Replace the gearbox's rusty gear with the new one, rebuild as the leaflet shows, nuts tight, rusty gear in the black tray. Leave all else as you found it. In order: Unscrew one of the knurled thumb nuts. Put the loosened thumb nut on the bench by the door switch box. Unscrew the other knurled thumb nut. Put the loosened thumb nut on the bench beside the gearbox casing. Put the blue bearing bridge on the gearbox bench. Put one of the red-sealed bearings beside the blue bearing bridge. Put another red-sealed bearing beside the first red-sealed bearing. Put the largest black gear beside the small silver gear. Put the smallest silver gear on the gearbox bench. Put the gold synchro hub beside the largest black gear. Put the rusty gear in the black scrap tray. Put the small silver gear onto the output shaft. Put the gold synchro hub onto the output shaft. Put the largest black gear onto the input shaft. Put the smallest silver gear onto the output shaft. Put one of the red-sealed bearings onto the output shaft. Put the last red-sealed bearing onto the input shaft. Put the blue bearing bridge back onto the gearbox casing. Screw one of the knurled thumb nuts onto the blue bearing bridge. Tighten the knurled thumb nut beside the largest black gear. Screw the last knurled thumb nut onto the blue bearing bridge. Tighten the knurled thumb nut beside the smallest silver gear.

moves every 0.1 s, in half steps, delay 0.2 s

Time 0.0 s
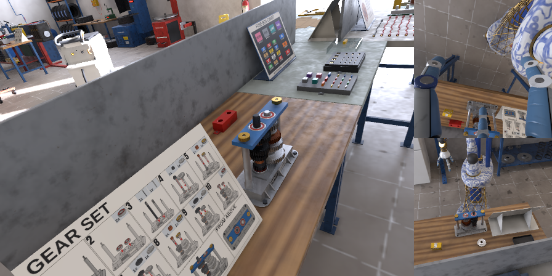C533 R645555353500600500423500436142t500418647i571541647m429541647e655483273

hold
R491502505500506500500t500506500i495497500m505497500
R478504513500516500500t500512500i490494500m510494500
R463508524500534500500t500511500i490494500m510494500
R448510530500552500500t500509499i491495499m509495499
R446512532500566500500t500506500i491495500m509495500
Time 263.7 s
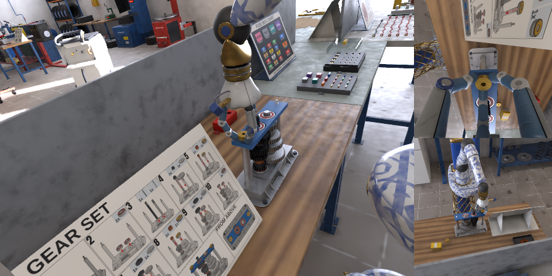C533 R511585378500600500482500598023t500481646i518510646m483510646e574479350

R502500501502616501500
R500500500502616501500
R502498501500616500500
R502498501500618500500
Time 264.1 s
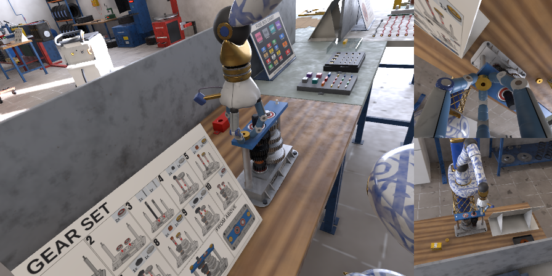C533 R510585378500600500562500578023t500481646i518510646m483510646e572480345

R502500501500618500500
R502498501502616501500
R502498501502614501500
R500500500500608500500
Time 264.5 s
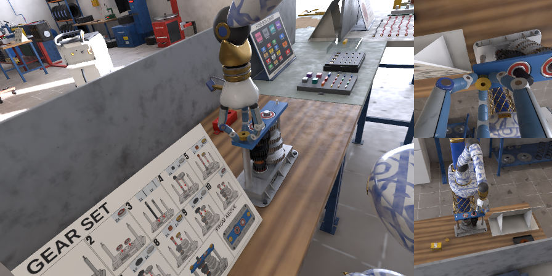C533 R510585378500600500600500505023t500481646i517510646m483510646e569481341

R503500499500586500500e486508472
R503498499500560500500e478514456
R501498498500530500500
hold
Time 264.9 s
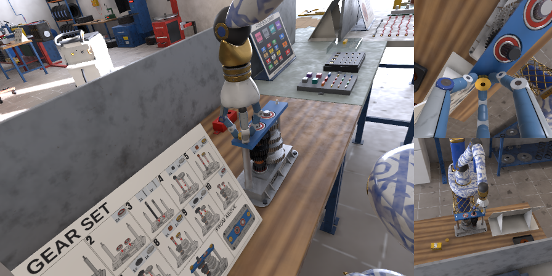C533 R511585378500600500583500444023t500480646i517510646m482509646e566482334

hold
R500498500500494500500t500513495i485493493m514491492e497502492
R500496500500488500500t500504498i495497498m505497498e497504488
R500496500500474500500t500499500i501500500m499500500
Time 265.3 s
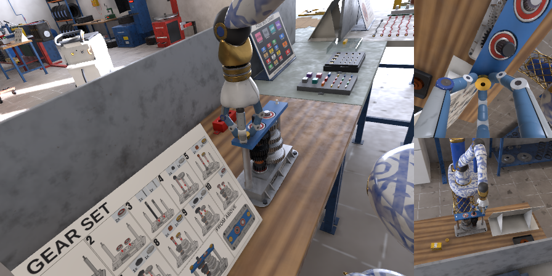C533 R510585378500600500581500442024t500480646i517510646m483509646e565483332

R500496500500456500500t500499500i501500500m499501500e504498500
R502496501500428500500t500499500i501501500m499501500
R501498498500404500500t500498499i501501499m499501499
R500498500500390500500t500496499i503502499m497502499
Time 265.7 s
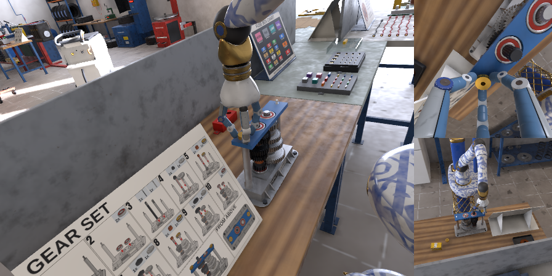C533 R510584378500600500596500471028t500478647i519511647m480510646e565483332

R500498500500386500500m498502500
R500500500500384500500t500498500
R502500501500382500500m499501501
R502500501500384500500
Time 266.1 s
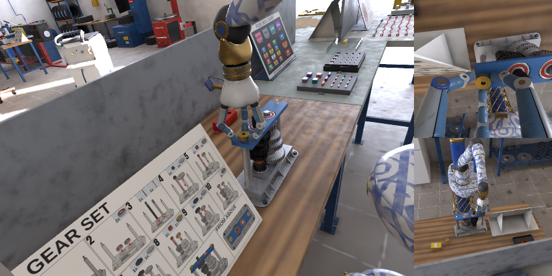C533 R510584378500600500586500550035t500474646i522513646m479512646e568481338

R500498500500384500500i501500500m499501500
R500498500500384500500t500499500
R500500500501384498500
R500500500501384498500
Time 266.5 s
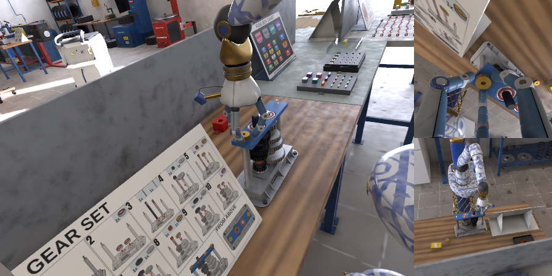C533 R511584378500600500519500598036t500474646i523513646m478513646e571480343

R500500500498384499500
R500500500498384499500
R500498500500384500500
R500498500500386500500
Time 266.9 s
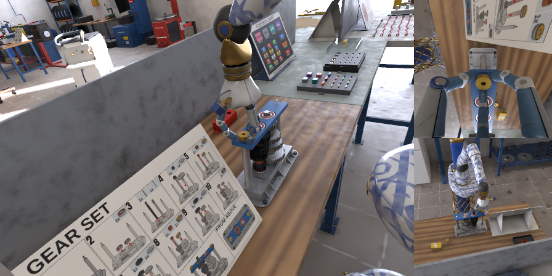C533 R511584378500600500439500579037t500473646i523513646m477513646e573479347

R502500501499386497500
R499500502499386497500
R500500500500384500500
R500500500500384500500
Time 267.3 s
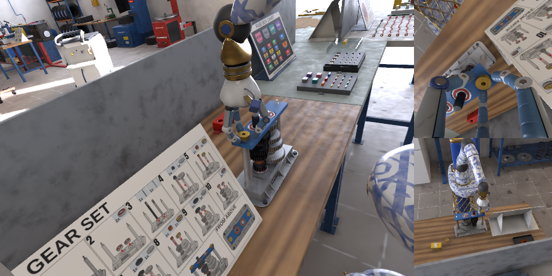C533 R511584378500600500400500507037t500473646i523513646m477513646e575479352

R500500500500384500500
R500500500498384499500
R500500500500384500500
R500498500500384500500
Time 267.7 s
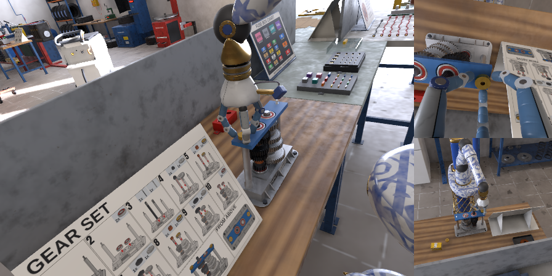C533 R510584378500600500429500430037t500473646i523513646m477513646e577479356

R500500500500386500500
R500500500500386500500
R500500500500384500500
R500500500500384500500
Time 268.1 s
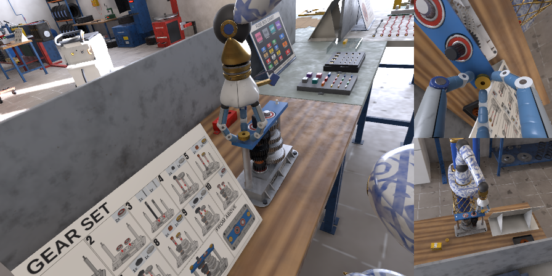C533 R510584378500600500505500400037t500473646i523513646m477513646e578480360

R502500501500386500500
R502500501500386500500
R501502498500390500500
R500504500500414500500
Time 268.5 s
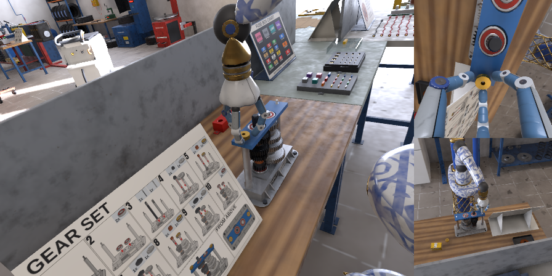C533 R511584378500600500584500446037t500473646i523513646m477513646e580481365

R500502500500444500500e507508525
R500500500500472500500
hold
hold
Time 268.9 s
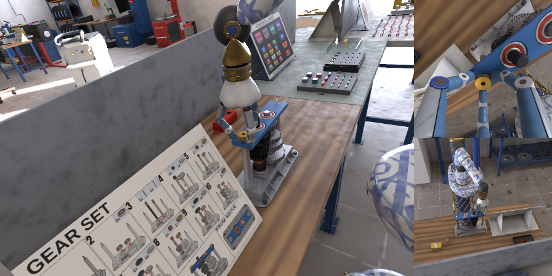C533 R510584378500600500598500479037t500473646i523513646m477513646e582482370

hold
Rt500502500i498499500m502499500
Rt500504500i497498500m503498500
Ri497498500m503498500
Rt500504500i497498500m503498500
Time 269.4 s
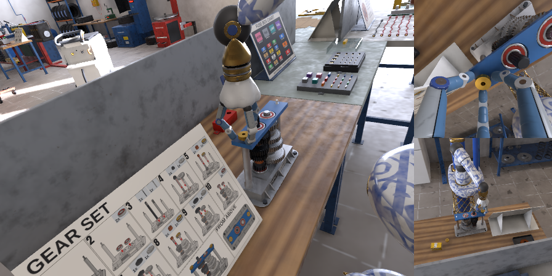C533 R510584378500600500598500479034t500475646i522512646m479512646e582482370

Rt500504500i496498500m504498500
hold
Rt500499500i501500500m504498500
Rt500503499i496498498m503498498
Rt500509496i488493494m511494494
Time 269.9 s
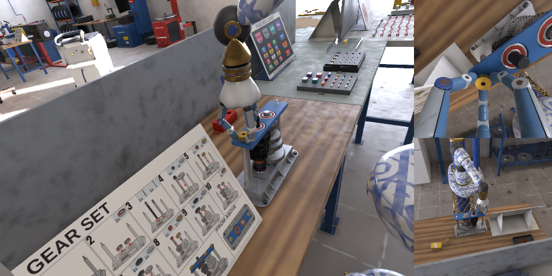C533 R510584378500600500598500479025t500479646i518510646m483510646e582482370

Rt500512495i485491493m513492493
R500500500500502500500i486492493
R500498500500518500500e502504510
R500498500500540500500
R500500500500572500500
R500500500500598500500
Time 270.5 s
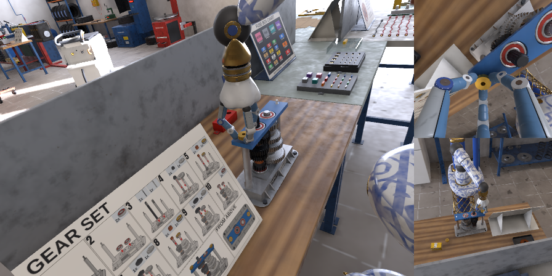C533 R510584378500600500594500465024t500480646i518510646m483510646e582483371

R502498501500610500500t500512495i485492492m514491492
R502498501500616500500t500514494i482491491m516490491
R502498501500616500500t500515493i481490490m518489490
R502498501500616500500
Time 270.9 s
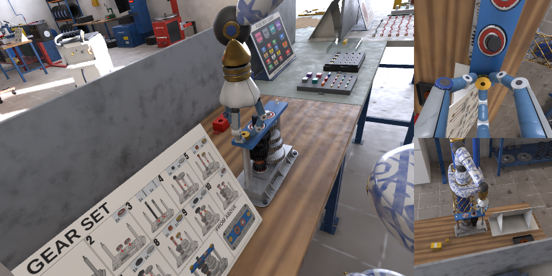C533 R510584378500600500543500410023t500480646i517510646m483509646e580481366

R500498500500616500500
R501498498500616500500i482489490m519489489
R501498498500618500500
R502498501500618500500
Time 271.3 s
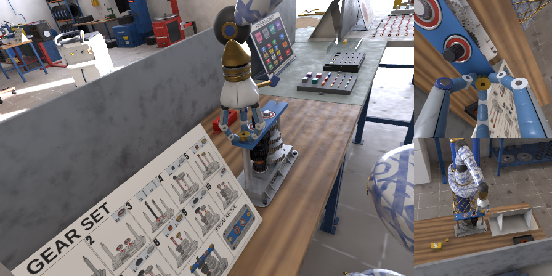C533 R510584378500600500461500408023t500480646i517510646m483509646e578480361

R502498501500616500500
R503498499500616500500
R501498498500616500500
R501498498500618500500
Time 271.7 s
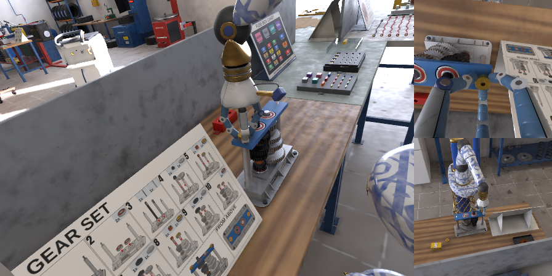C533 R510585378500600500405500468023t500480646i517510646m483510646e577479356

R501498498500618500500
R501498498500616500500
R501498498500616500500
R501498498500614500500
